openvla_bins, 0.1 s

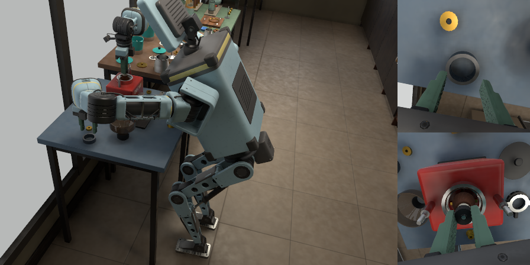R -342 -290 1718, -9 80 59, 12 -58 81, 22. L -487 -15 1651, -10 80 59, 97 22 -14, 49. Base. Camera 1837, 9 -80 -59

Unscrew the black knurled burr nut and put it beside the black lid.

128 127 128 132 92 102 0 135 114 115 128 128 128 74 128 128 128
